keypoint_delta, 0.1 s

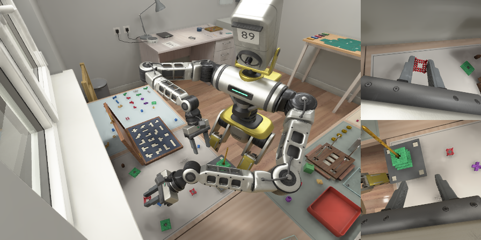R 95 626 522, 27 87 -41, -83 -1 -56, 60. L -124 665 308, -77 61 -16, -20 0 98, 27. Base. Camera 759, 0 66 75, 100 0 0

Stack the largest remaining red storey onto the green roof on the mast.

R452477508497503506497504507 L534475500504501526488501539 B500500500
